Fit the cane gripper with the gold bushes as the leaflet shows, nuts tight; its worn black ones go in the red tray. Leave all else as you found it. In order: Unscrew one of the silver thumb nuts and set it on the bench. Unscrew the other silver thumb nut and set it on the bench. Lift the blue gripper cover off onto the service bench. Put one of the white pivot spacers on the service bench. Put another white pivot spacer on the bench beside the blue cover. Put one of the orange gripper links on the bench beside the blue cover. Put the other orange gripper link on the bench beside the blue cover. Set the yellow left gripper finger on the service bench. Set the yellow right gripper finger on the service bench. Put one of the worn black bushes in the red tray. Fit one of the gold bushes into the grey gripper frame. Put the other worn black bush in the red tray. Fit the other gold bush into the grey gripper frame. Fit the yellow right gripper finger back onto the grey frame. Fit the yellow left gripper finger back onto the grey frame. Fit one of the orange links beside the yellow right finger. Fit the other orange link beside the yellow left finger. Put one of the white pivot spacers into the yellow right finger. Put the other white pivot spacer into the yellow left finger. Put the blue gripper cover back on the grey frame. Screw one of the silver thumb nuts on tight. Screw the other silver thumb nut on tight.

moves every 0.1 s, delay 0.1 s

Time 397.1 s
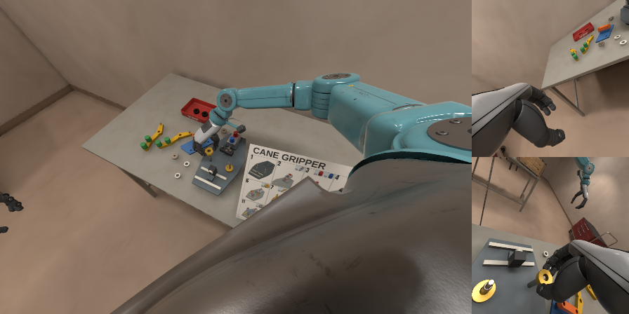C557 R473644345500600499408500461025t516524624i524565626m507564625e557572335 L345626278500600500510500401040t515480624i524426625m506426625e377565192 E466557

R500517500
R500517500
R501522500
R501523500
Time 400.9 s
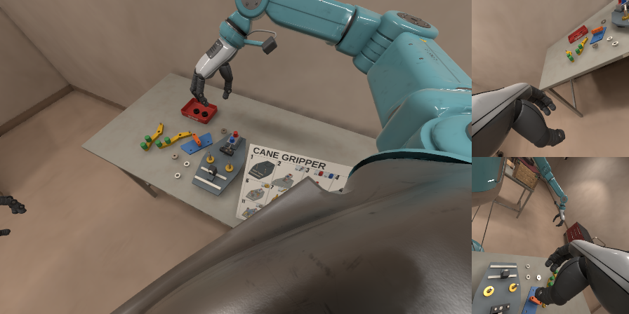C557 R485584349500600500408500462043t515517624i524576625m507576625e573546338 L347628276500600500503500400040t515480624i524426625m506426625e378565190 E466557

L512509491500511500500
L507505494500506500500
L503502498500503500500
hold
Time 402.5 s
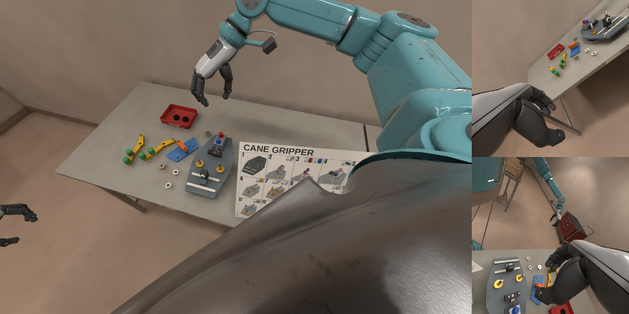C557 R485584349500600500408500462043t515517624i524576625m507576625e573546338 L352632272500600500487500401040t515480624i524426625m506426625e378566188 E466557

B514526432
B516527428
B517528424
B517529422
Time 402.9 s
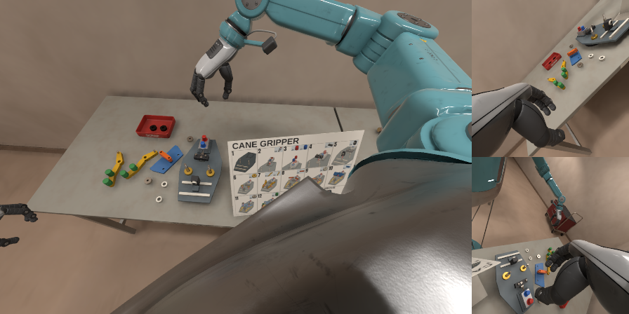C557 R485584349500600500408500462043t515517624i524576625m507576625e571546340 L352632272500600500487500401040t515480624i524426625m506426625e381566185 E466557

L500500500 B517530420
B517531419
B518531419
B518530419
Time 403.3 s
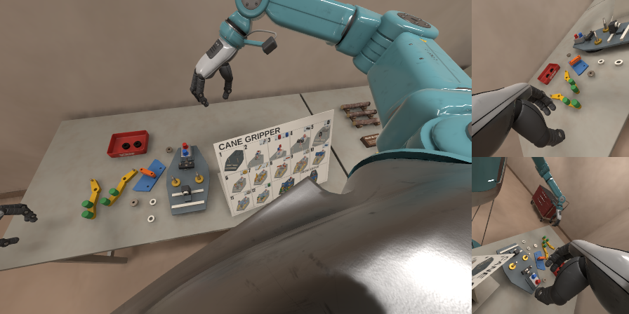C557 R485584349500600500408500462043t515517624i524576625m507576625e571546340 L352632272500600500487500401040t515480624i524426625m506426625e382566184 E466557

B517529421
B516529423
B516528426
B515526430
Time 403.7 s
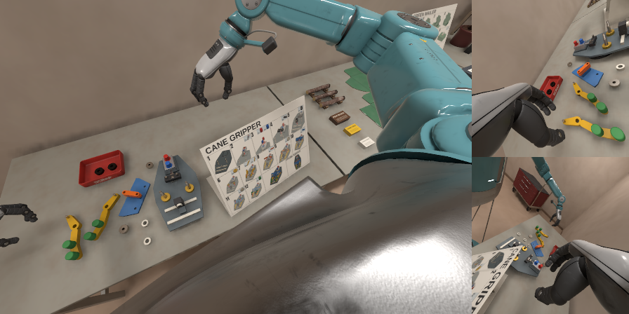C557 R485584349500600500408500462043t515517624i524576625m507576625e571546340 L352632272500600500487500401040t515480624i524426625m506426625e381566184 E466557

B514525435
B513523439
B511521445
B510518452
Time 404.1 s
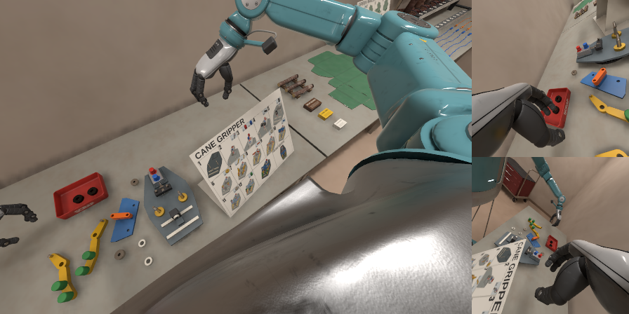C557 R485584349500600500408500462043t515517624i524576625m507576625e572546339 L352632272500600500487500401040t515480624i524426625m506426625e381566185 E466557

B508516458
B507513465
B505510473
B504507481
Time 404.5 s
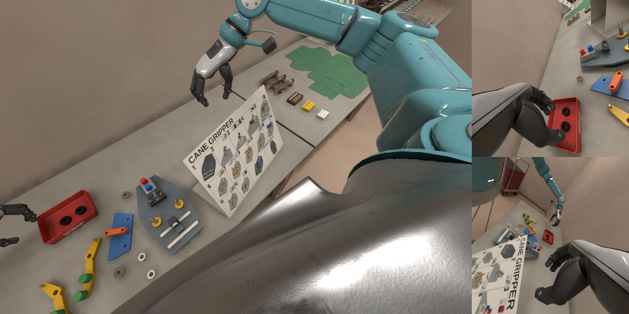C557 R485584349500600500408500462043t515517624i524576625m507576625e573546338 L352632272500600500487500401040t515480624i524426625m506426625e379566188 E466557

B502505489
hold
hold
hold
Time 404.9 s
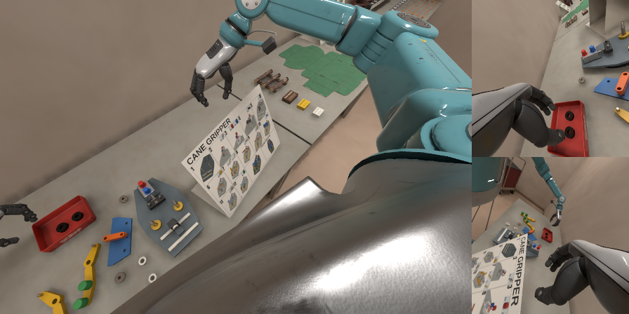C557 R486584349500600500408500462043t515517624i524576625m507576625e573546338 L352632272500600500487500401040t515480624i524426625m506426625e379566188 E466557

hold
hold
hold
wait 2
E511500
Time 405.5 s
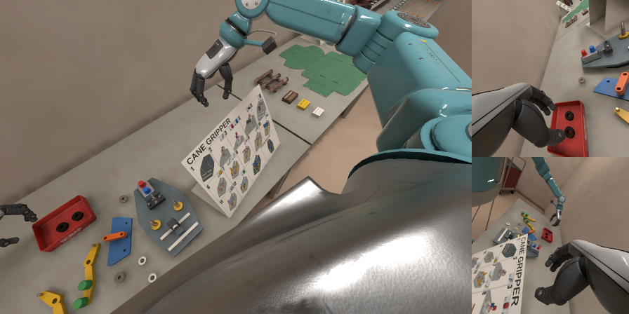C557 R485584349500600500408500462043t515517624i524576625m507576625e573546338 L352632272500600500487500401040t515480624i524426625m506426625e378566188 E466557

E536500
E569500
E601500
E621500
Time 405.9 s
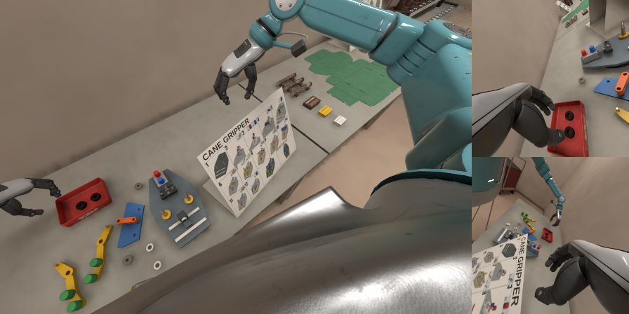C557 R507584349500600500402500479043t515517624i524576625m507576625e591546323 L362632298500600500469500405040t515480624i524426625m506426625e372566210 E477557

E628500
E618500
E593500
E558500
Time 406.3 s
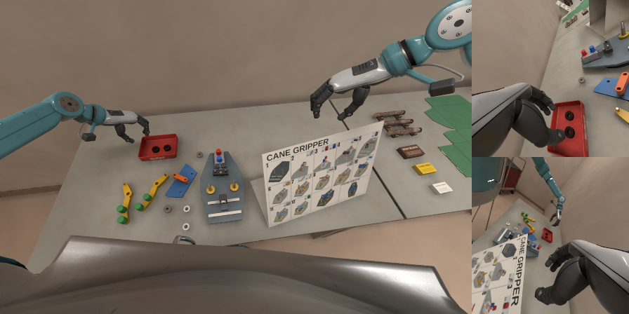C557 R565584329500600500405500532043t515517624i524576625m507576625e624546263 L415632359500600500425500434040t515480624i524426625m506426625e379566278 E508557

hold
hold
hold
hold
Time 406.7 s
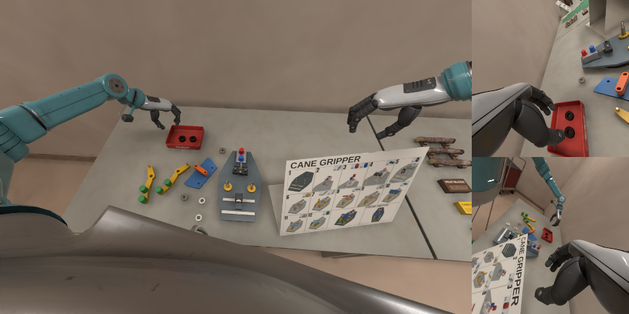C557 R579584319500600500411500545043t515517624i524576625m507576625e627546245 L434632370500600500416500446040t515480624i524426625m506426625e387566295 E516557

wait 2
L501503494500505500500t501498500i500501500m500502500
L501508486500510500500t501497500m500501500
L501514476500517500500t501492499i500503500m500503499
L502518469500523500500t500499500i500499500m500501500
